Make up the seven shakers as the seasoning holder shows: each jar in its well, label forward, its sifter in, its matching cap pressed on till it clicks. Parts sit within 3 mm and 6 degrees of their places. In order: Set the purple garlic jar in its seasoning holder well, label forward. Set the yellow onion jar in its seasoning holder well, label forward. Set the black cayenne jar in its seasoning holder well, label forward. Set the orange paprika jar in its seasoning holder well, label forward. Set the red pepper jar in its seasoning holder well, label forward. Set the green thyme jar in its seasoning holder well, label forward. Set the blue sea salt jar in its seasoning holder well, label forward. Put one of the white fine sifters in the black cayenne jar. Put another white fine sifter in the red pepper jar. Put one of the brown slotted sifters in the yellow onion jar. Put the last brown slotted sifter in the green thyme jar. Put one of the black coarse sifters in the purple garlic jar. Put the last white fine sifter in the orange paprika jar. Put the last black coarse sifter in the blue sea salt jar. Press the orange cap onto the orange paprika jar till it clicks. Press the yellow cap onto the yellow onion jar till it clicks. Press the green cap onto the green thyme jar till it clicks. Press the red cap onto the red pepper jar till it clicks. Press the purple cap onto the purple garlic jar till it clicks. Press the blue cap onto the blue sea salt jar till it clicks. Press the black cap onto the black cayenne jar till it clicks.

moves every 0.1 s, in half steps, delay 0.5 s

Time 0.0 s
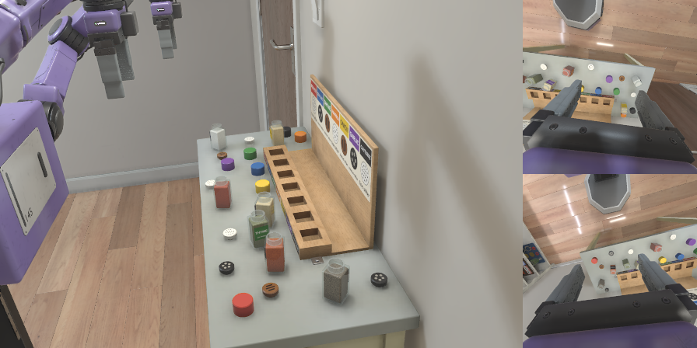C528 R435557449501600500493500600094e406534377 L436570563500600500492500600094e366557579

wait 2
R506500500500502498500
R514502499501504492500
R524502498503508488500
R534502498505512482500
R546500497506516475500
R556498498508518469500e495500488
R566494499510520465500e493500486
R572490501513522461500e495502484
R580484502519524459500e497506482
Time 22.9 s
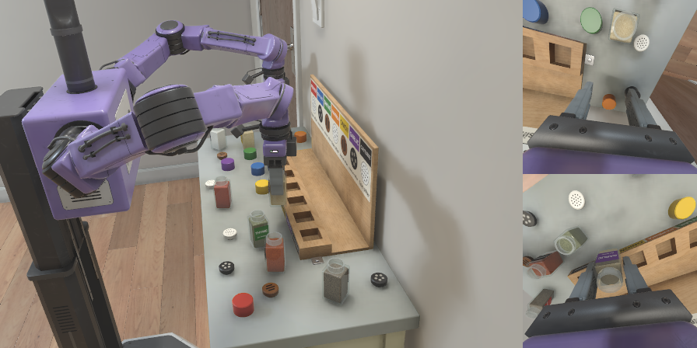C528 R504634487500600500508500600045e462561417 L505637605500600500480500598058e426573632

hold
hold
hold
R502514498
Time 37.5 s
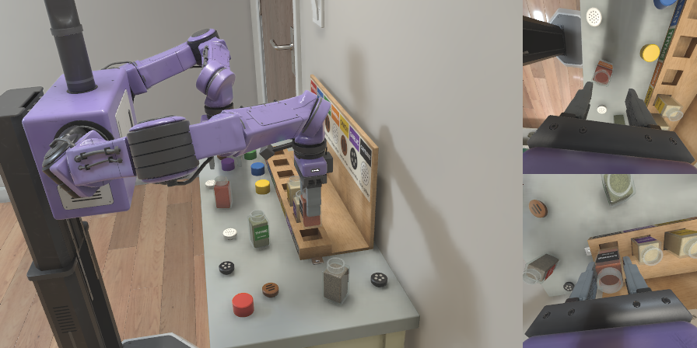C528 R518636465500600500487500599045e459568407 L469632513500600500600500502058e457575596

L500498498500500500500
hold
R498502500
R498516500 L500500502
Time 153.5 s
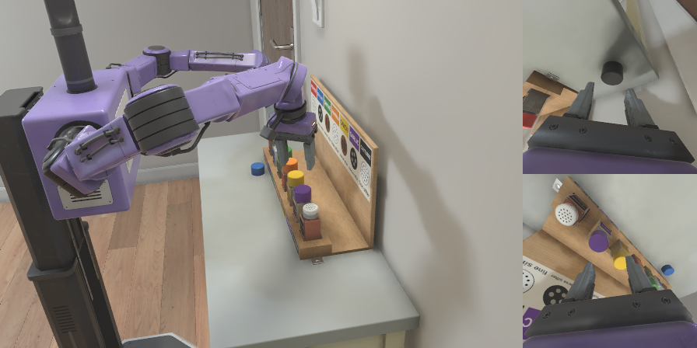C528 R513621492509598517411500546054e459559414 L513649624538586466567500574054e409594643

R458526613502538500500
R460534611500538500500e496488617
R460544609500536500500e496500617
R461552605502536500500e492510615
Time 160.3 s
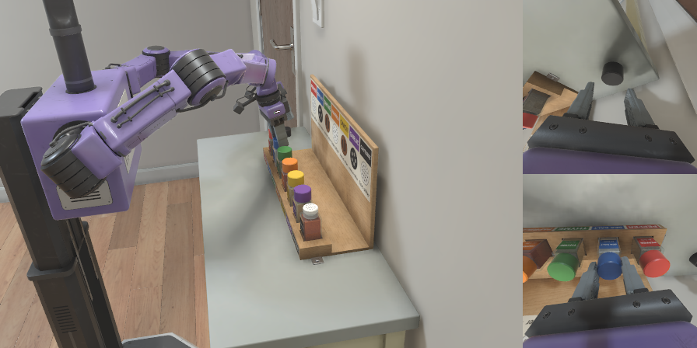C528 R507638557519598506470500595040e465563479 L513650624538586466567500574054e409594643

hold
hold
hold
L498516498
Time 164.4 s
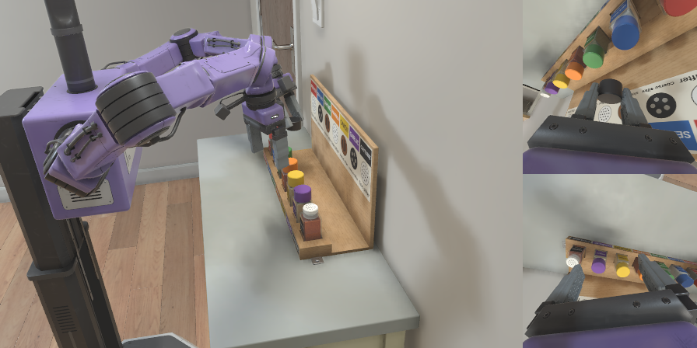C528 R498614482508600505447500585094e450554408 L516619542538586466567500574040e440578623

R487520377494488504500 L505500371e537492393
R486526385494488504500 L505504371e530498388
R490532412 L505508371e524504384
R494532442496494502500 L505516373e518512380
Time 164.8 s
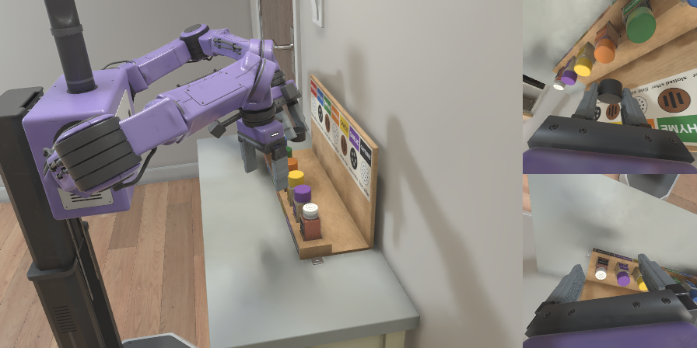C528 R495614459504600504441499581094e439564392 L517617518538586466567500574040e451573607

R498524472 L505524377e510518381
R499512490 L506534389e502526390
L504540418
L502540450
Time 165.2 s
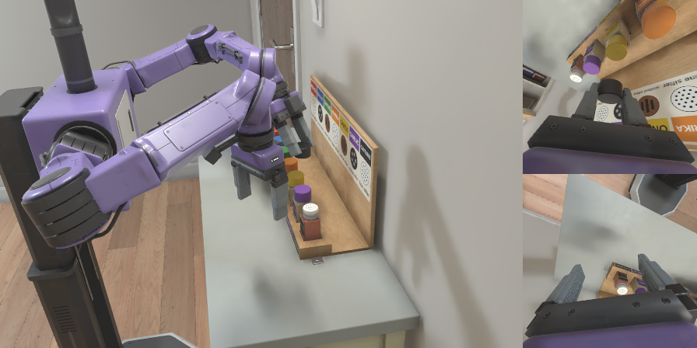C528 R492617436501600502435499576094e429578383 L518617494538586466568500574040e458571587

L503526480498500498500
L502512496
hold
hold
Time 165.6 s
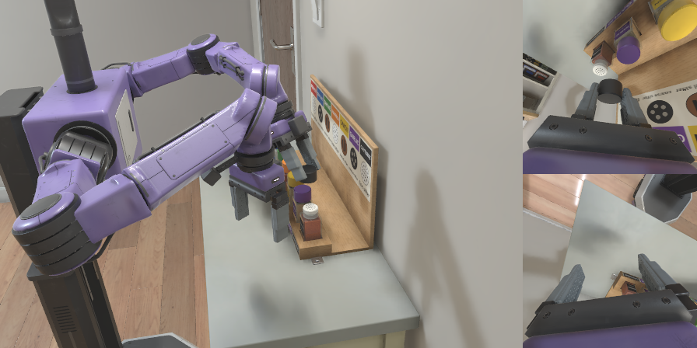C528 R492621429500600500433500574094e425584380 L519621471537586466567500574040e460574565

hold
L500514502
L500526502
L500534502
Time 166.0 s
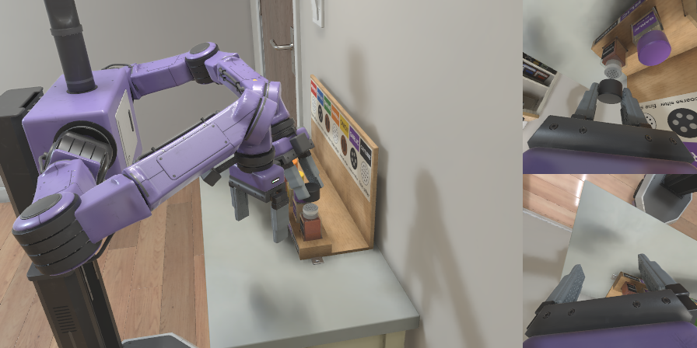C528 R492622429500600500433500574094e425584380 L519626464538586465567500574040e460577558

L500530500
L500530500
L498530500
L498530500e504518500
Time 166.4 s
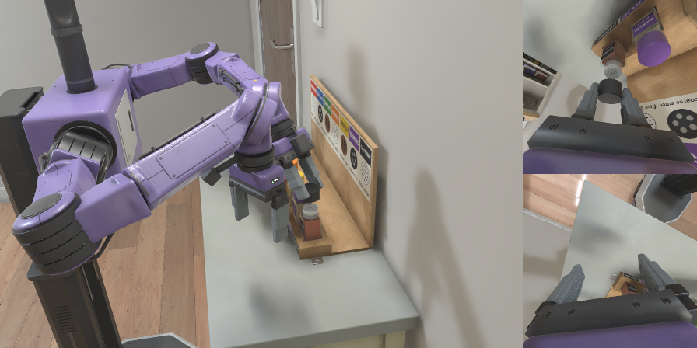C528 R492622429500600500433500574094e425584380 L519627464538586465567500574040e460577559

L500530500e504520500
L504528500
L504526498
L504528498
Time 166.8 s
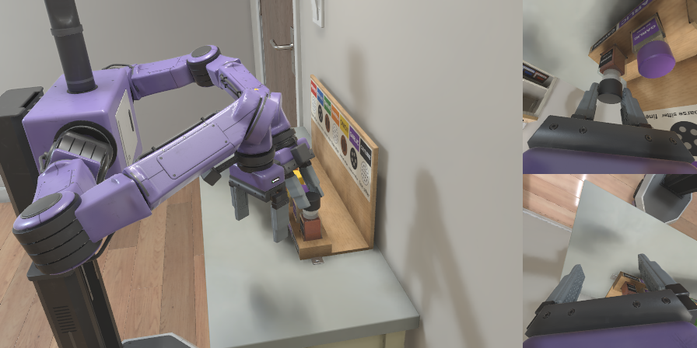C528 R492622429500600500433500574094e425584380 L519633465538586465567500574040e460579559

L506534496
L506536496
L508536495
L508538495
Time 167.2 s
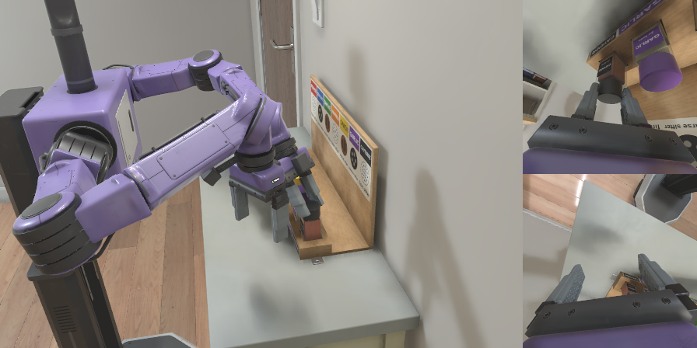C528 R492622429500600500433500574094e425584380 L519638464538585465567500574040e461582559

L506536496
L504524498
L502510498
L500496500
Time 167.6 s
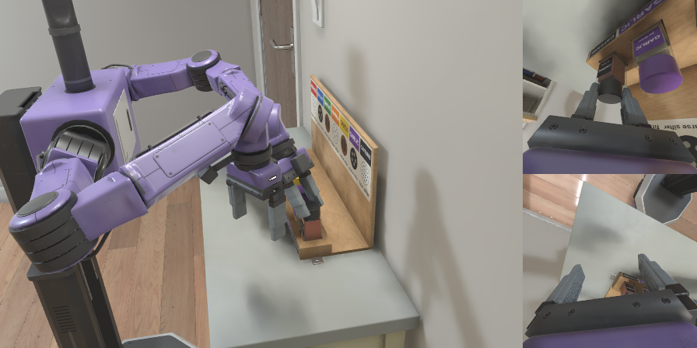C528 R491621429501600500433500574094e425584380 L519638465540585464567500574040e461582558

L500484500
L498482502
Le502500500
hold
L500498500
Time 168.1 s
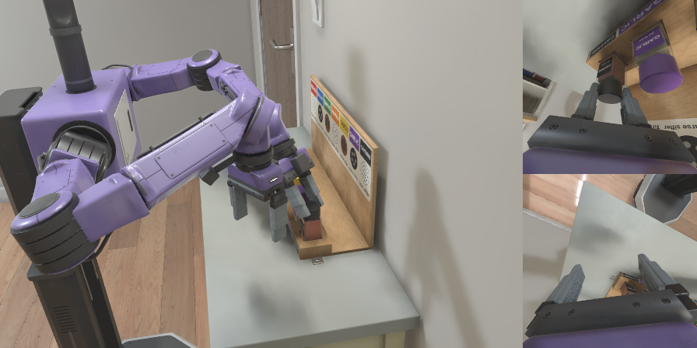C528 R491622429500600500433500574094e425585380 L519638465539585465567500574040e461582559

hold
hold
hold
hold
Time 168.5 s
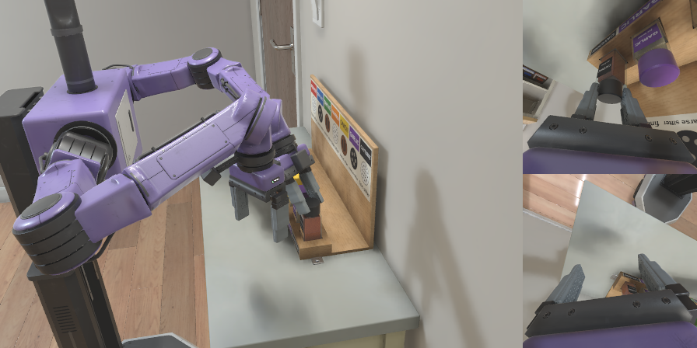C528 R492621429500600500433500574094e425584380 L519636465538586465568500574040e461580559

hold
hold
L498508500
L498514500
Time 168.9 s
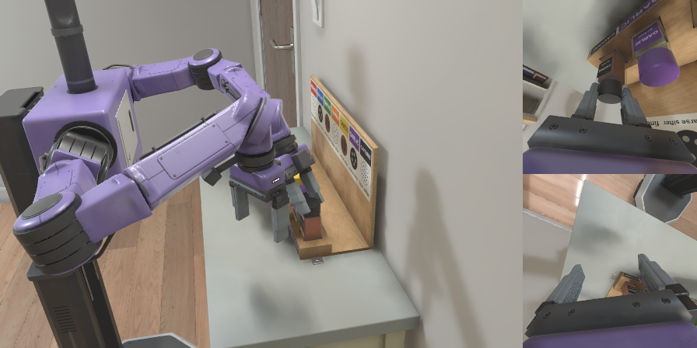C528 R492622429500600500433500574094e425584380 L519636465538586465567500574040e461581559

L498516502
L500510502500500500514
hold
hold
hold
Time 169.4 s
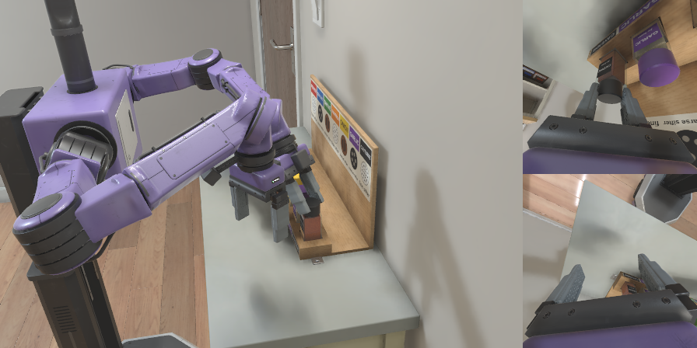C528 R492622429500600500433500574094e425584380 L519636465538586465567500574040e461581559

L500496500
L500478500
L498456500
L494430502502498502500
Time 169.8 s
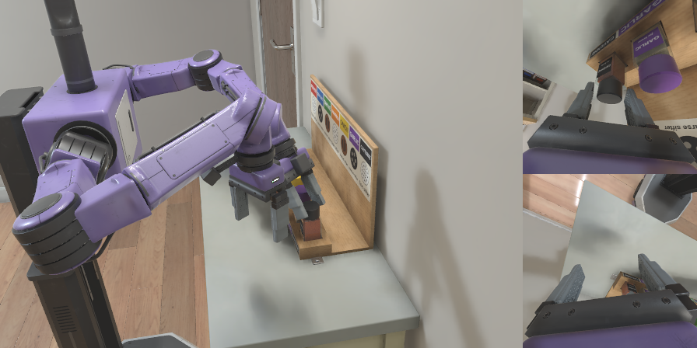C528 R492621429500600500433500574094e425584380 L519638465538586465568500574054e461582559

L484416507504496506500e490462503
L463420519511492513500e488456501
L440436530518488521540e486454501
L423454540522484527500e484450501
L415468542524482530500e484456499
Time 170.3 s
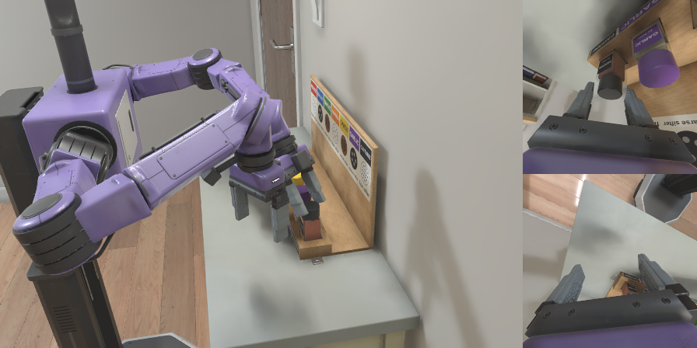C528 R492622429500600500433500574094e425584380 L519635465538586465567500574054e461580559

L411484544524482532500
L411494544524482534500
L413506544522482535500
L419514540520484533500e492484505
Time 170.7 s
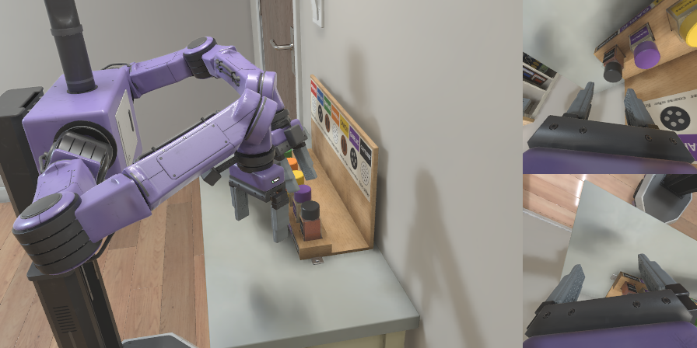C528 R492622429500600500433500574094e425584380 L513621468533590472564500577065e459572559

L434524531516488525500e500498506
L455530521511490519500e502506506
L477526514
hold
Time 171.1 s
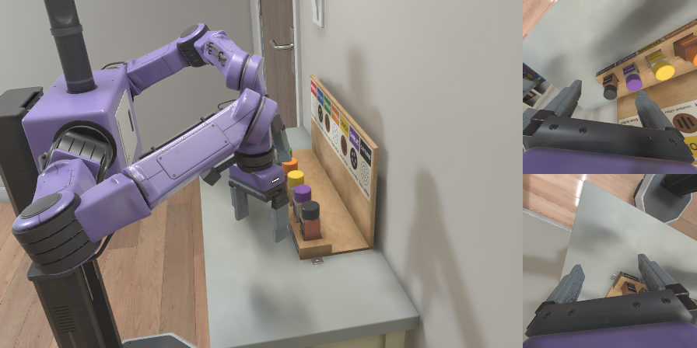C528 R492622429500600500433500574094e425584380 L497617475518598488555500583094e456564560

hold
hold
hold
hold
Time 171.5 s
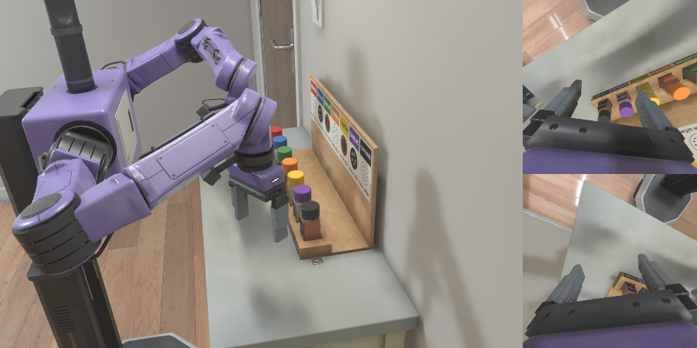C528 R492621429500600500433500574094e425584380 L485620481502600499548500588094e455562561

hold
hold
hold
hold
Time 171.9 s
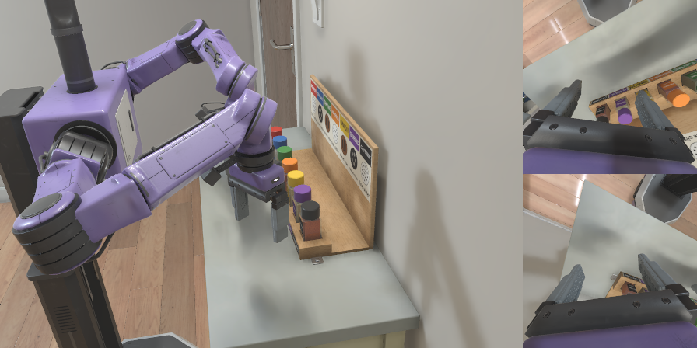C528 R492622429500600500433500574094e425584380 L484622482500600500547500588094e456563561

hold
hold
hold
hold
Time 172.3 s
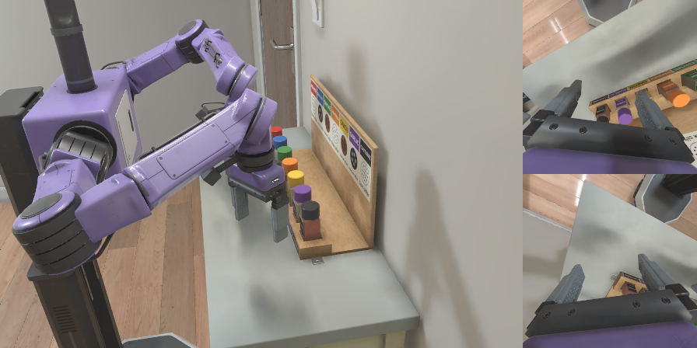C528 R492622429500600500433500574094e425584380 L484622482500600500547500588094e456563561

hold
hold
hold
hold
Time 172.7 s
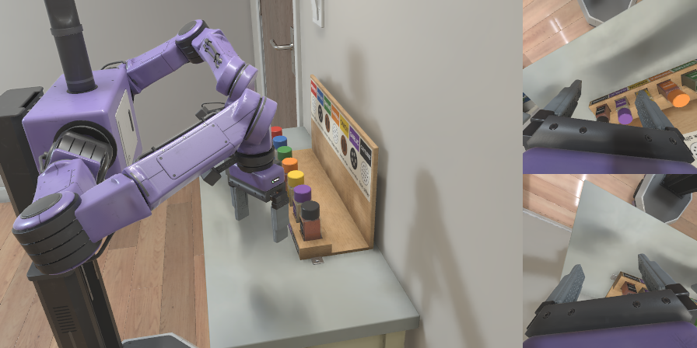C528 R492622429500600500433500574094e425584380 L484622482500600500547500588094e456563561

done
